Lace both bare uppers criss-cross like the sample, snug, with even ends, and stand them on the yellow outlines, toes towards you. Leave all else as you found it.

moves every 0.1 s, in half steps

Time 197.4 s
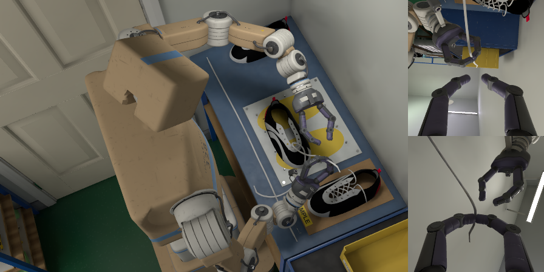C565 R546848386555436554429430489000t500493631i500505631e477854314 L543839399534537414590513541020t500518646i500482646e468811481

R491528504558440559500 L482578571516488531500
R488526500552440560500 L481578566521482531500
R488522497546440563500 L480578563523478531500
R489520495541442567500 L480580563523474531500
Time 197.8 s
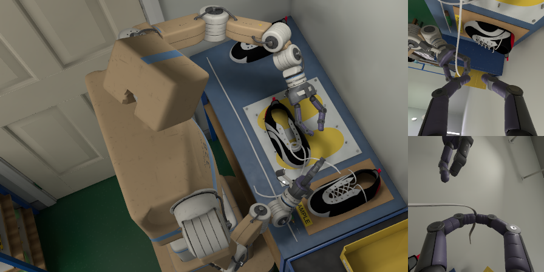C565 R544854387559439553478425438000t500493631i500505631e471855316 L540856414534555424581525554020t500518646i500482646e465811485

R487518494536444571500 L479580562523472531500
R484516492532446574500e480496434 L479580562522472532500
R480514490529450576500e481492427 L479580565520476533500
R480514490526452579500 L480580567520480533500
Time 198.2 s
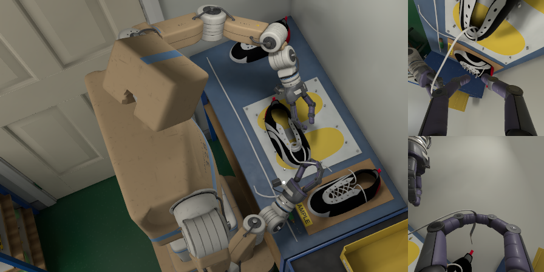C565 R542858386564455562533444424000t500493631i500505631e465854302 L537872426533571438564531570020t500518646i500482646e463813486

R477512491524456583500 L482568560516486528500
R476512490522456584500 L484554549511490523500
R471510489518460586500 L489530529506494513500
R469510490515462591500
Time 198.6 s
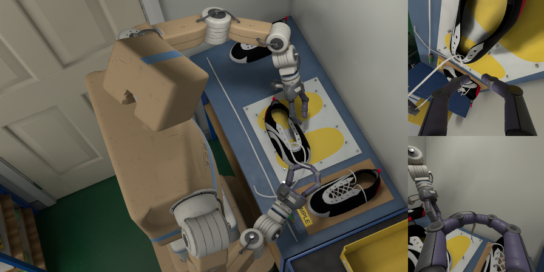C565 R537862385560484578579498439000t500493631i500505631e461850288 L534887438524582448550535579020t500518646i500482646e466812483

R460510492509466592500 L497498501502500501500
R456510492503472591500e531470442
R448508494492480594500
R444510499483486588500
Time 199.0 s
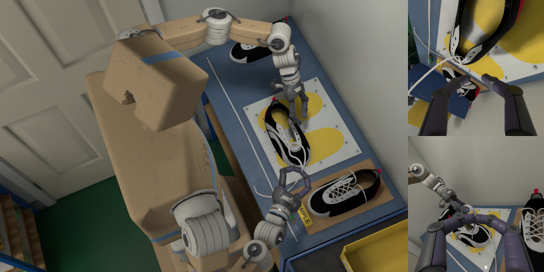C565 R528866384544516588573552455000t500493631i500505631e465844276 L534887439523583449550535579020t500518646i500482646e467811482

R450510516483488558500
R464510539490486517500
R483510567497484470500
R495512588505482435500
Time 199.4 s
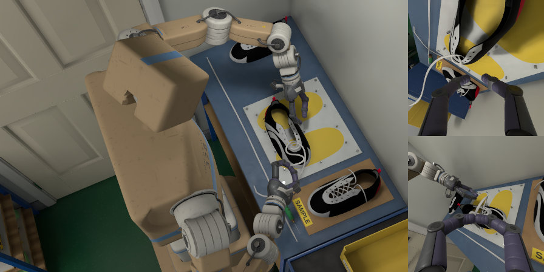C565 R520869391532530590568559457000t500493631i500505631e470845279 L534887438523583449550535579020t500518646i500482646e467811482

R503512595509484416500
R508514594510486410500
R510520576508490425500
R505524553506494452500
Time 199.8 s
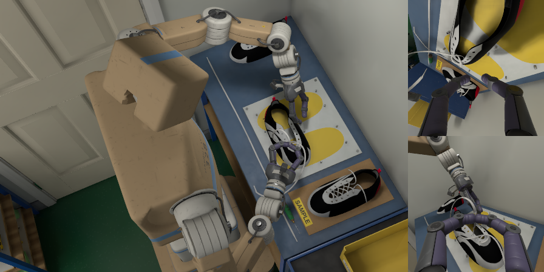C565 R522871408533508594592519466000t500493631i500504631e472852296 L534887439523583449550535579020t500518646i500482646e467811482

R500528531503498476500
R495526511
R496516502
hold
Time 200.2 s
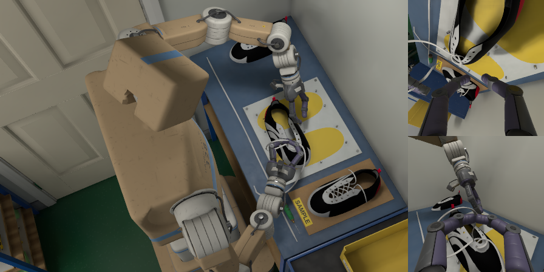C565 R522877414532502595595505468000t500493631i500504631e474853301 L534887439523583449550535579020t500518646i500482646e466811482

hold
hold
hold
hold
